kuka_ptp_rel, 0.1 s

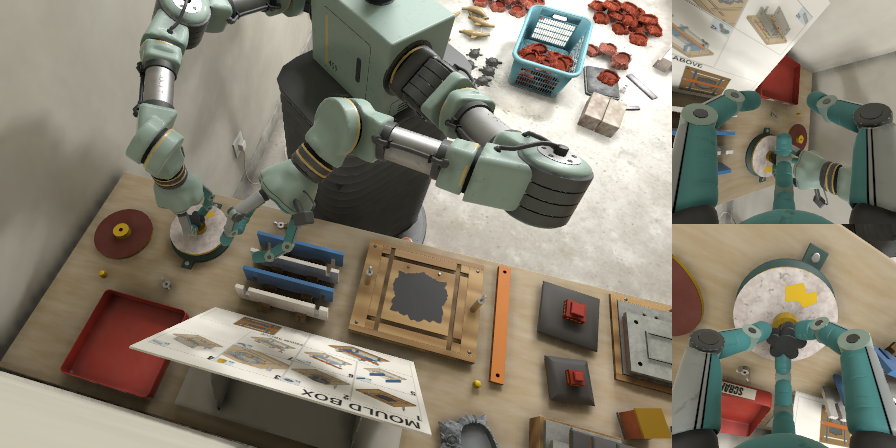R joints 107 -7 -116 58 -88 92 87, 557 76 72, 0 -1 -100, -56 83 0, 27, tips 0 -22 145, 19 8 144, -20 10 145. L joints 142 62 -123 133 84 -78 -80, 520 291 268, 82 1 -57, 57 0 82, 52, tips 0 34 146, 29 -17 147, -29 -17 147. Torso joints 245. Base. Camera 595 621 856, -31 -39 -86, -81 58 3

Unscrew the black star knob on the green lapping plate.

R: PTP_REL {A1 0.10, A2 0.03, A3 0.18, A4 0.19, A5 -0.08, A6 0.06, A7 -11.82}
R: GRIP(12.7)
L: GRIP(52.0)
